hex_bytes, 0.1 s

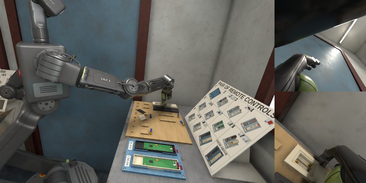R 231 410 935, 17 99 -3, 10 1 100, 43, tips 15 18 124, 24 76 125, 7 76 125, -10 40 62, -21 39 56. L -366 172 929, 82 -49 29, 50 86 6, 96, tips 15 12 123, 21 -106 124, 4 -106 125, -13 -107 122, -28 -104 102. Base. Camera 435, 3 33 94, 100 -8 0

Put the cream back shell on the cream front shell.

8007FF7F9800800800B3D8008008008008008008008008008017FF7EA7FD8077F1800800800800800800000800800800800800800800800800800800800800800800800800800
